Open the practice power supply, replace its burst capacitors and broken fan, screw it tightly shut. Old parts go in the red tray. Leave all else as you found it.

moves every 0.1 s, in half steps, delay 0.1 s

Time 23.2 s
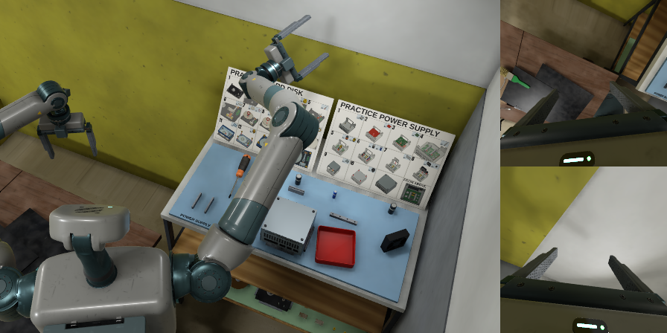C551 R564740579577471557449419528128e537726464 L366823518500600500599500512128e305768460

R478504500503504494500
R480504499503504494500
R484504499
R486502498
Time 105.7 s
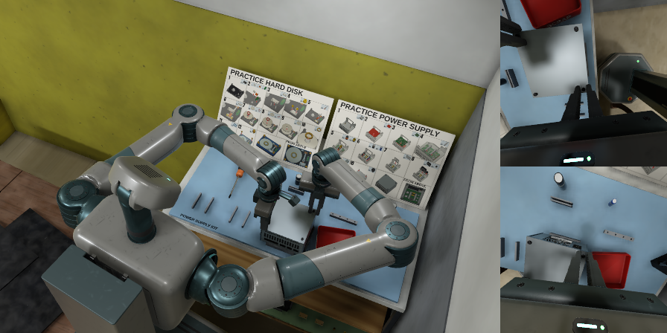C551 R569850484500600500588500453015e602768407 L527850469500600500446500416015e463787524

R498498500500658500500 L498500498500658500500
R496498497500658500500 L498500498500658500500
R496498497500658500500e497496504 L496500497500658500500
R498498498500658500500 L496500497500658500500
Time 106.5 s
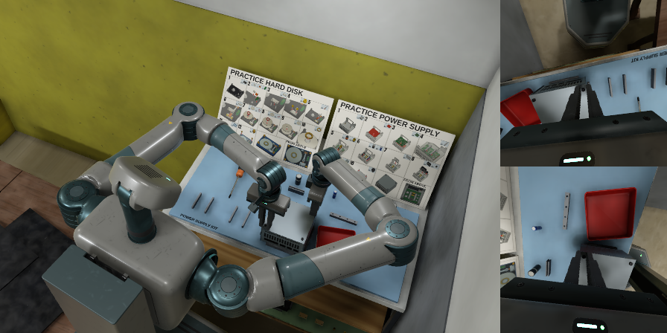C551 R569850484500600500447500415015e602766407 L528850469500600500420500560015e463785524

R498498500500516500500 L496500499500516500500
R498498498500454498485 L498500500500456500485e500500500
R496498499500402498500 L498500500500402500500
R496498499500370500500e499504504 L498500502500368500500
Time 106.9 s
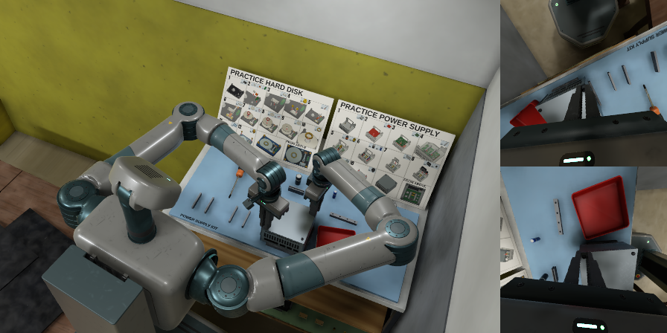C551 R569850484500600500453500412008e602767407 L528850469500600500416500555008e463784524

R498498500500352500500 L498500502500350500500
R498498500500346500500 L498500502500344500500
R496498499500344500500 L496500501500342500500e498506502
R496498499500342500500e499506504 L496500501500340500500
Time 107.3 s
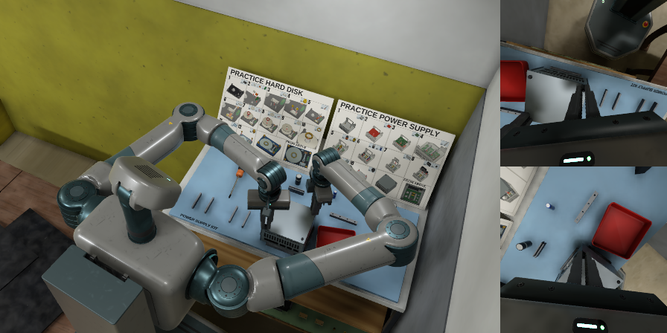C551 R569850484500600500531500405008e602768407 L528850469500600500402500478008e463785523

R496498497500342500500 L496500501500340500500
R496498497500342500500 L496500501500340500500
R498498498500342500500 L496500501500340500500
R499498496500342498500e499508504 L496500501500340500500
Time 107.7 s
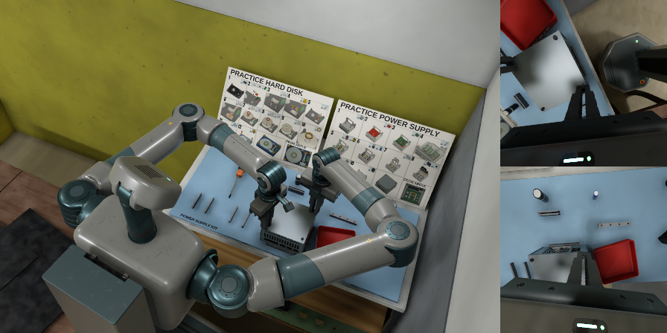C551 R569850484500600500592500461008e602769407 L528850469501600500452500412008e463786524

R499498496500342498500 L494500501500340502500
R499498496500344498500 L494500501500340502500
R501498496498344498500e499504504 L494500499500340502500
R501498496498344498500 L494500499500340502500e498508502
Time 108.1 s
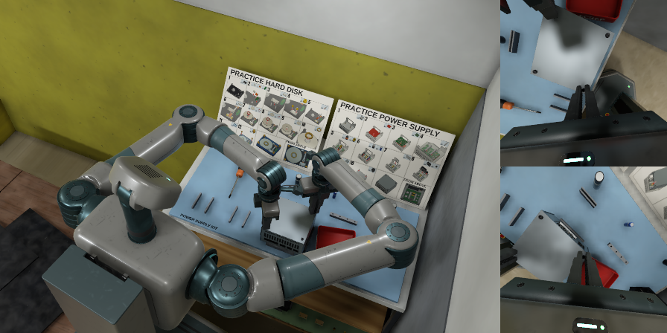C551 R569850484499600501590500543008e603770406 L528850469501600500534500406008e463788523

R501498496498342498500 L494500499500340502500
R502498498500342498500e499506504 L494500499500340502500
R502498498500342498500 L494500499500340500500
R502498498500344498500 L494500499500340500500
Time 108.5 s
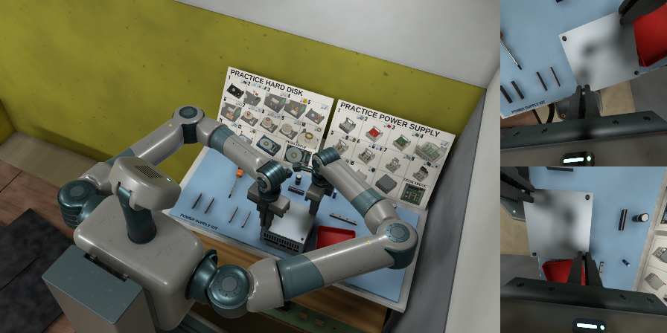C551 R569850484499600500527500596008e603771407 L528850469500600500593500463008e463788523

R502498498500358498500e499504504 L496500497500354500500
R502498500500382498500 L496500497498378500500
R504498501500416498500 L496500497498414500500
L496500497498450500500
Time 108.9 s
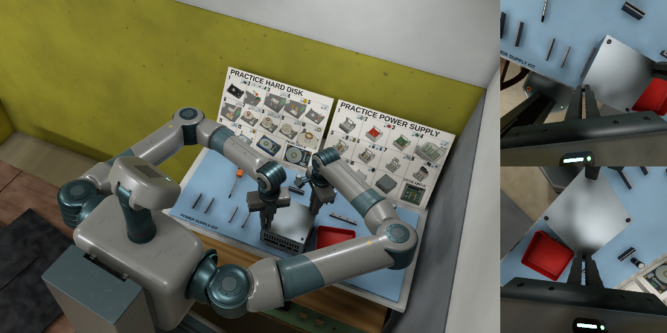C551 R569850484499600499460500592008e603771407 L528850469500600500595499531008e463790523

hold
hold
hold
hold
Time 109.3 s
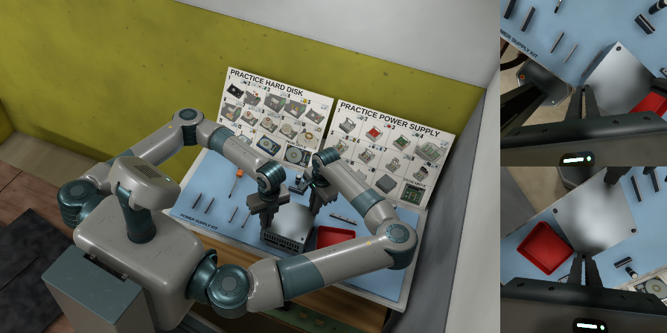C551 R569850483499600499451500587008e603771407 L528850469501600500592499540008e463791523

R498498500500500500500 L498498500500500500500
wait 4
R498498500500500500500
hold
hold
hold
R500498500500524498510 L496498499500522500510
R502498500501552496507 L496500497500548500507
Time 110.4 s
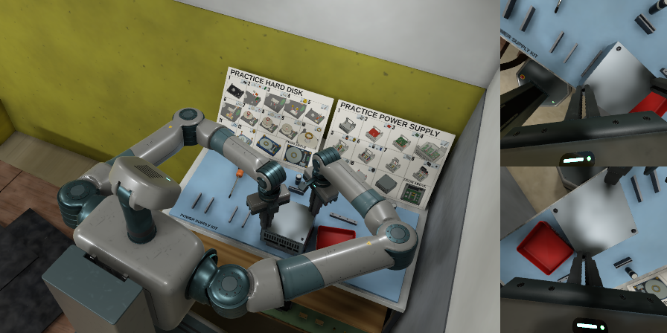C551 R569850484499600499451500587013e603771407 L528850469500600500592500540008e463791523

R502500500500592498500 L496500497500588500500
R500498500500622498500e500496500 L496500497500620500500
R498498500500642498500 L496498499500642500500
R498498500500652498500 L498498500500652500500
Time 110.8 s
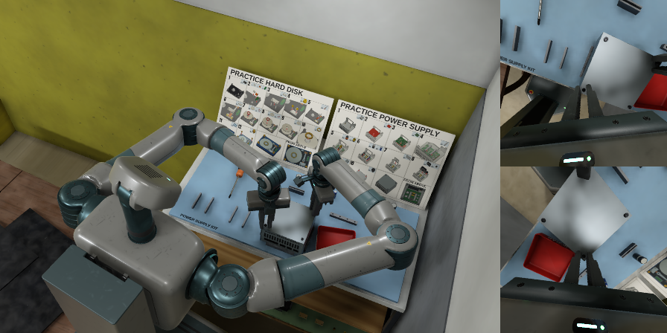C551 R569850484500600500497500600015e603771407 L528850469500600500600500494015e463790523

R496498499500656500500e500498502 L498498500500656500500
R498498500500658500500 L498500500500658500500
R498498498500658500500e500496500 L498498500500658500500
R498498498500658500500 L496500499500658500500
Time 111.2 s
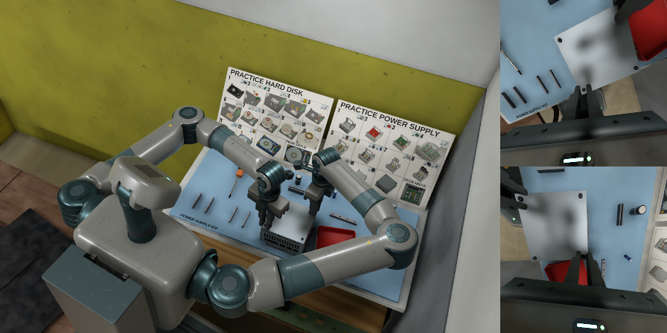C551 R569850484500600500572500569015e603770407 L528850469500600500563500422015e463788523

R498498500500658500500e497492506 L498498500500658500500
R498498500500658500500 L498500500500658500500
R498498500500656500500 L498500500500658500500e502490498
R496498499500656500500 L498500498500658500500
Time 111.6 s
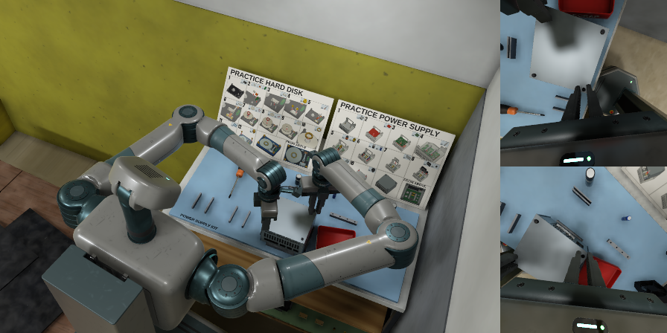C551 R569850484500600500600500491015e603769407 L527850469500600500483500401015e463787523

R496498499500656500500 L498500498500658500500
R496500499500658500500 L498500498500658500500
R498498500500658500500e497496504 L498500498500658500500
R498498500500658500500 L498500498500658500500e497494504
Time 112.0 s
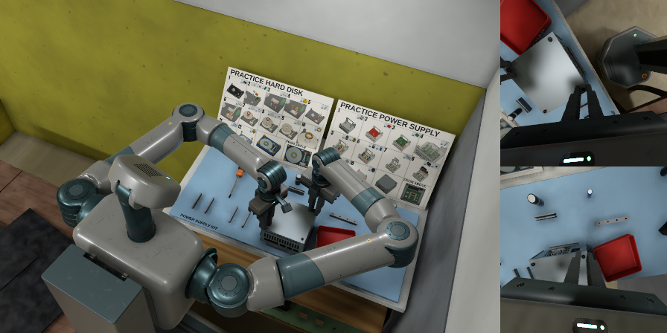C551 R569850484500600500560500420015e603769407 L528850469500600500415500447015e463786523

R498498498500658500500 L498500498500658500500
R498498498500658500500e497494506 L496500497500658500500
R498498498500652500500 L496500497500652500500
R498498498500632500500 L496500497498632500500
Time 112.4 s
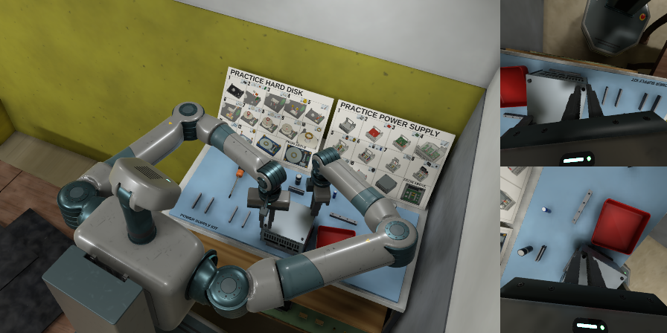C551 R569850484500600500479500402015e602768407 L528850469500600501404500529015e463784523

R496500499500598500500 L496500497500598500500
R496498499500540500500 L496500499500540500500
R498498500500480500485e500500502 L496500499500480500485
R498498500500420500500 L496500499500422500500
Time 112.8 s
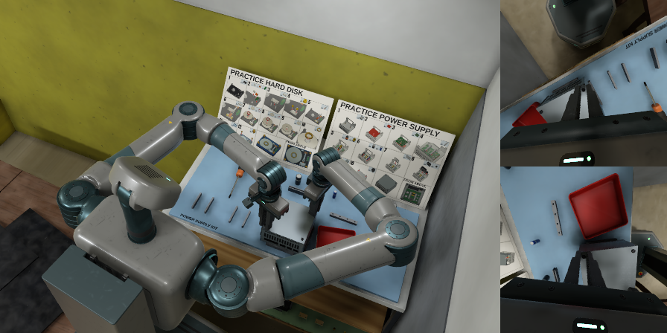C551 R569850484500600500437500423012e602768407 L528850469500600500428500570015e463784524

R498498500500380498500 L498500500500380500500
R498498500500356498500e499504504 L496500501500356500500
R498498500500348500500 L496500501500344500500
R498498500500344500500 L496500501500342500500
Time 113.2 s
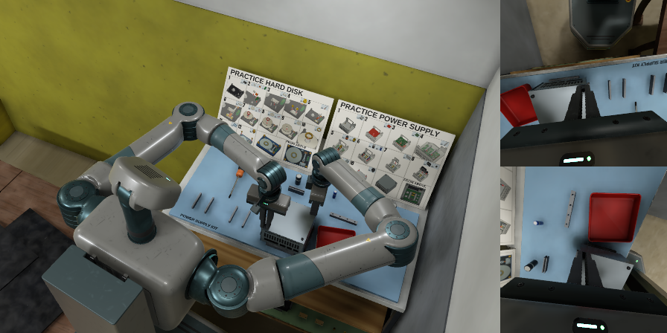C551 R569850484500600500492500400007e602768407 L528850469500600500402500518008e463785524

R498498500500344500500e500508502 L496500501500340500500e498504500
R498498500500342500500 L496500501500340500500
R498498498500342500500 L496500501500340502500
R498498498500342500500e499506504 L496500501500340502500
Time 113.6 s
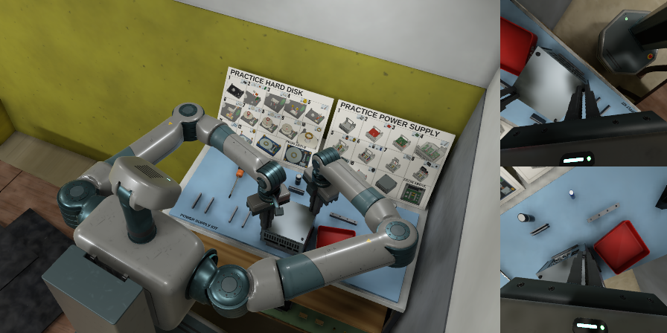C551 R569850484500600500569500428007e602769407 L528850469501600500421501438008e463786524

R498498498500344500500 L496500501500340502500
R498498498500344500500 L494500501500340500500
R500498498500344500500e499506504 L494500501500340500500
R500498498500342498500 L494500499500340500500
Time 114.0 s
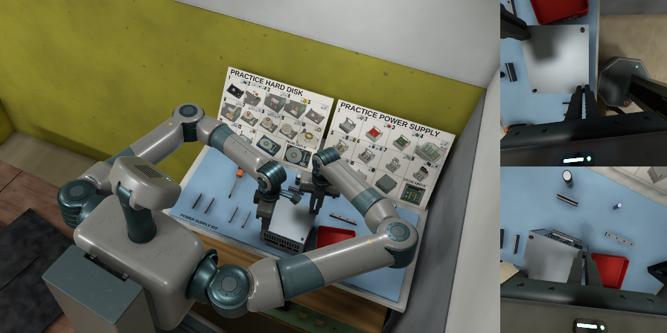C551 R569850484500600500600500504007e603770407 L528850469501600500494500400008e463787523

R500498498500342498500 L494500499500340502500
R500498498500342498500e499508504 L494500499500340502500
R500498498500342498500 L494500499500340502500e500506500
R500498498500342498500e500502502 L494500499500340502500
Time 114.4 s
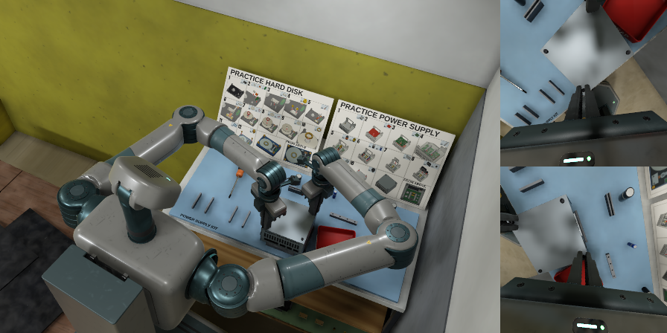C551 R569850484500600500563500578007e603771407 L528850469501600500571500430008e463789523

R500498498500342500500 L494500499500340500500
R500498500500350500500 L496500499500348500500
R500498500500372500500e499506504 L496500499500368500500
R502500500502408498500 L496500499500406500500
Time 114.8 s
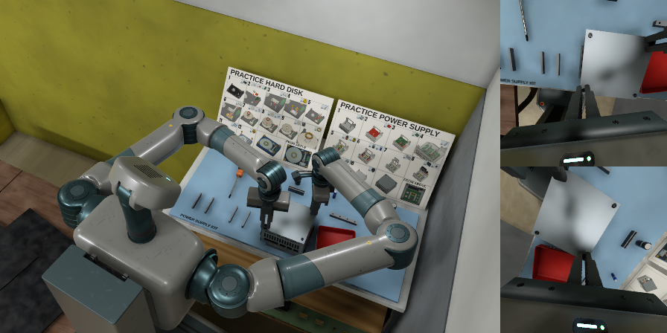C551 R569850484500600499485501599007e603772407 L528850469500600500600500505008e463789523

R500500500502466498500 L496500497500464500500
R500500500502526498510 L496500499500524500510
R500500500500584500507e500498502 L496500499500580500507
R500500500500624500500 L498500500500620500500
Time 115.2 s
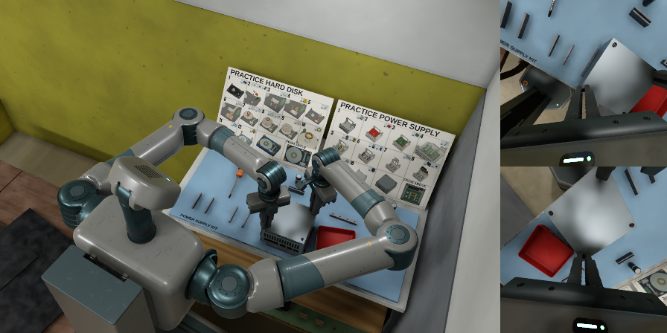C551 R569850484500600500467500594007e603772406 L527850469500600500597500523017e463790523

R500500500500646500500 L498498500500642500500
R500500500500656498500e497494508 L498498498500654500500
R500498500500658500500 L498498500500656500500
R496498499500658500500 L498498500500658500500
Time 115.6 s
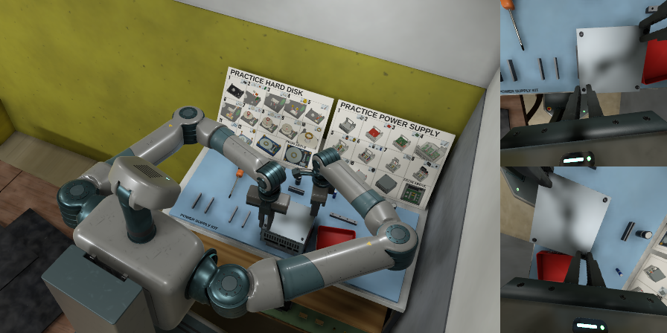C551 R570850484500600500541500591014e603771406 L528850469500600500587500451015e463788523

R496498499500658500500e497492506 L496498501500658500500
R496498499500656500500 L498498502500656500500
R496498499500638500500 L498498500500638500500
R496498499500612500500 L498498500500612500500
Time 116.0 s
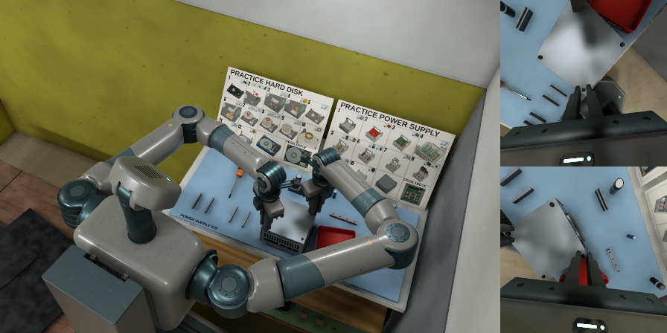C551 R569850484500600500595500530014e603770407 L527850469500600500521500402015e463788523

R496498499500558500500 L498498500500556500500
R498498500500500500485 L498500500500498500485e500496500
R498498500500438500500 L498500500500436500500
R500498500500392500500e499502504 L496498499500392500500
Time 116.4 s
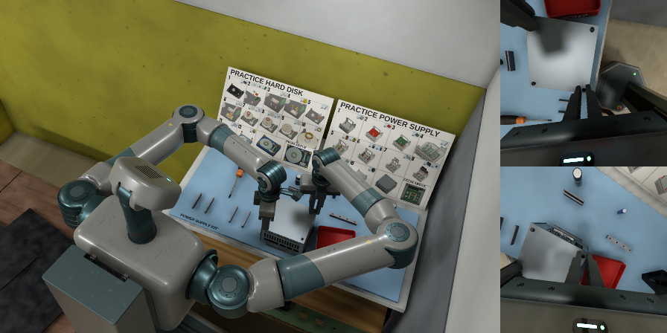C551 R569850484500600500600500501008e603770407 L528850469500600500493500400008e463787523

R500498500500362500500 L498498498500364500500
R498498500500348500500 L496498499500350500500
R500498500500342498500e499506504 L498498500500344500500
R500498498500342498500 L498498500500342500500
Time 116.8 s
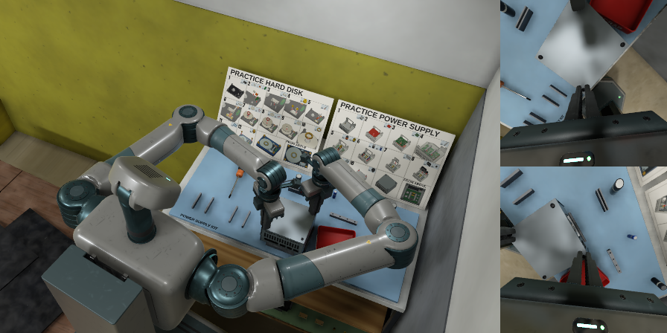C551 R569850484499600500576501566008e603771407 L528850469500600500559500419008e463788523

R500498500500342498500 L498500500500342500500
R500498500500342500500e500502502 L496500499500342500500
R498498500500352500500 L496498499500354500500
R496498499500374500500 L496498499500376500500
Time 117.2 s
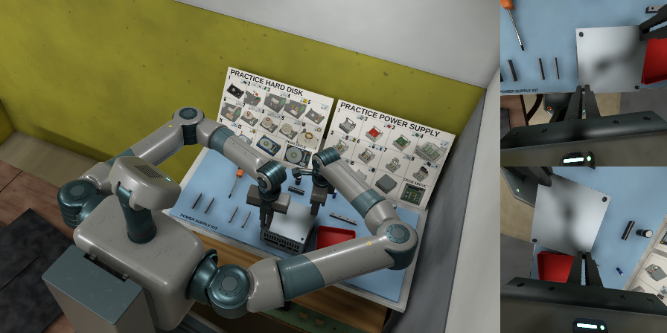C551 R569850484500600500501500600008e603771407 L528850469500600500600500491008e463790523

R496498499500406500500 L496498499500410500500e500502500
R496498499500444500500 L496498499502446500500
hold
hold
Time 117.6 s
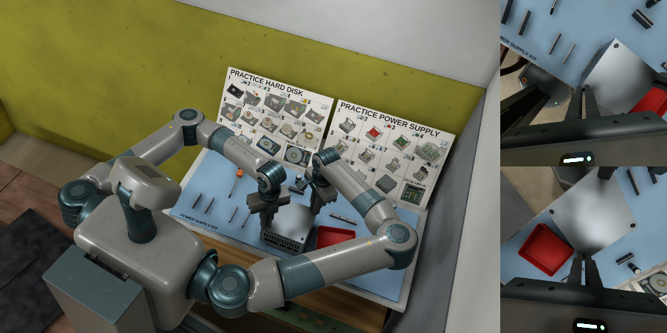C551 R569850484500600500454500589008e603772407 L528850469500600500592500538008e463790523

hold
hold
hold
R498498500500500500510 L496498499500500500510
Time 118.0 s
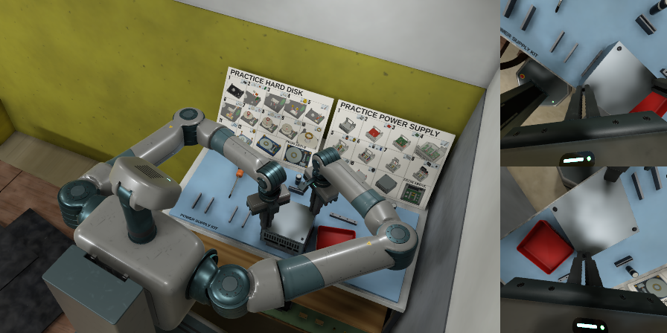C551 R569850484500600500452500588008e603772407 L528850469500600500591500541008e463790523

hold
hold
hold
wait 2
R496488497 L498478500500502500500
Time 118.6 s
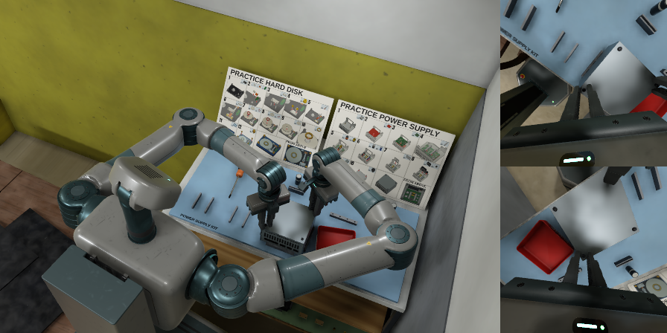C551 R569850484500600500452500588018e603772407 L527850469500600500591500541018e463790523

R496478497 L498462500500504500506
R496470497 L497460504500516500500
R496466497500502500510 L495472505500530500514
R497474491500510500500 L496486510500546500500
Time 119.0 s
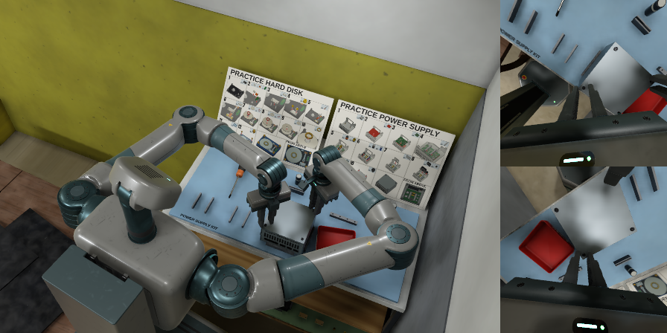C551 R569847484500600500452500588028e603770406 L527845469500600500594500535032e463787523

R498482488500520500511 L498494514500560500510
R499492482500528500500 L497498518500570500500
R499494480500532500511 L497498520500578500509
R500496478500534500500e505496481 L495498519500582500500
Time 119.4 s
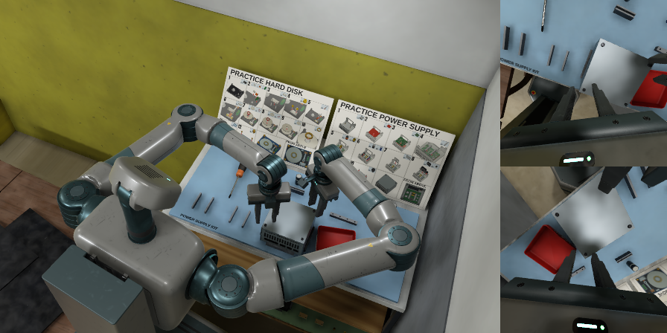C551 R569845481500600500463500593050e603770404 L527845472500600500600500501051e462787524

R500498476500536498511e503492484 L495498519500584500510
R500498476500536498500 L495498519500584500500
R498500475500536500510 L497500520500584500509
R498498475500536500500 L497498520500584500500
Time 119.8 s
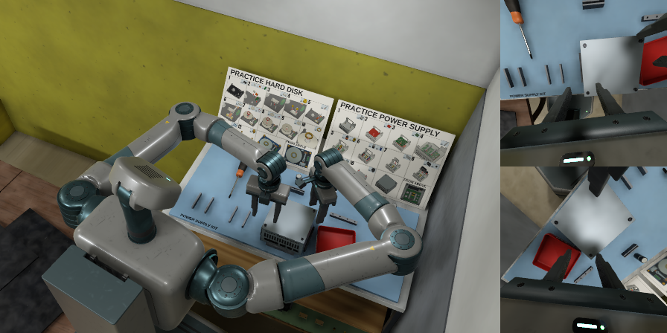C551 R570845478500600500482500598071e604768401 L527845475500600500590500457070e460786526

R500498476500536500511 L497498520500584500510
R500498476500536500500 L495498519500584500500
R500498476500536500511 L495500519500584500509
R498498475500536500500 L495500519500584500500e489492508
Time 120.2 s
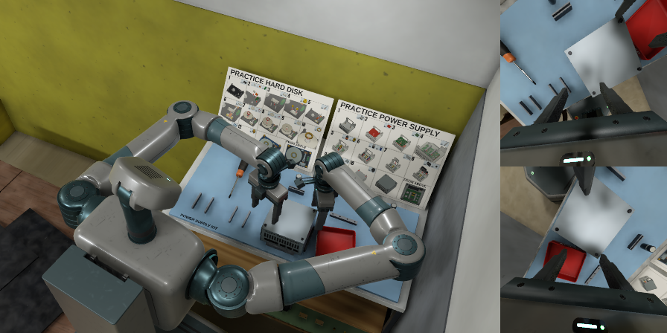C551 R570845474500600500501500600093e605769397 L527845478500600500562500421089e458786527

R500498476500536500511 L497500520500584500510
R500498476500536500500 L497498520500584500500
R500498476500536500511 L495498519500584500509
R498498475498536500500 L495498519500584500500
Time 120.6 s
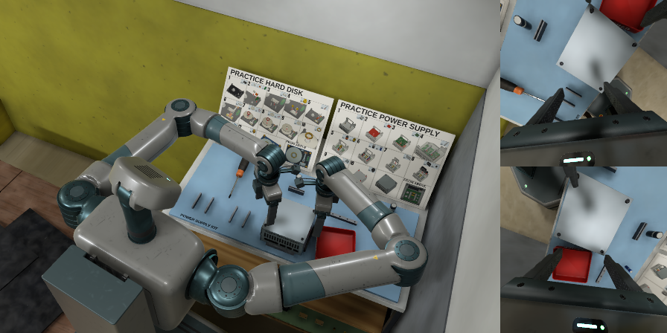C551 R570845471500600501521499598115e605769393 L527845481500600500521500402108e457785528

R498500477498534500503 L495498519500584500508
R497510481500528500500 L497498520500578500500
R496520487500520500500 L497502518500570498500
R495532493500512500500 L498518512500554498500
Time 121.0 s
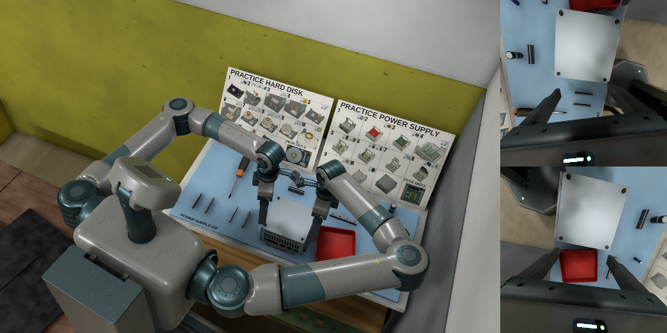C551 R570846468500600500537500593118e606770391 L526845484500600500478500402116e455785529

R494538497e501514506 L499540506500540500500
R494548499e500518510 L502560502500524500500
R494556501e500520512 L502572500500512500503
R494560499 L502570498
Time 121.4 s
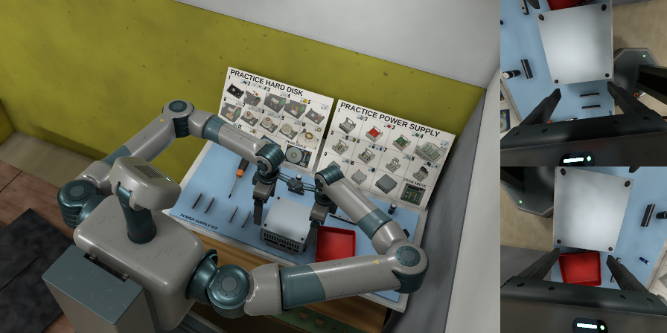C551 R570853467500600500539500592118e606773392 L527853485500600500461500408117e454790529

R494558499 L500562498
R492540501 L503542496
R489522504 L505522497
R485506504 L509508493
